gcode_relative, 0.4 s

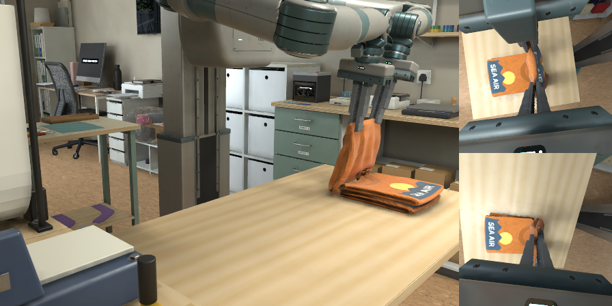R 441 35 192, -12 1 -99, -99 6 12, 8. L 449 144 199, -12 -25 -96, -99 6 11, 6. Base. Camera 945 -1053 388, -64 74 -23, 76 65 0

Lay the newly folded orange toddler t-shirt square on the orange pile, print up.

T1 G91 G1 X32.6 Y-1.4 Z-19.8 A0.1 B3.2 C0.0 S1.2
T2 G91 G1 X33.9 Y-2.1 Z-20.5 A0.1 B3.2 C0.1 S4.2
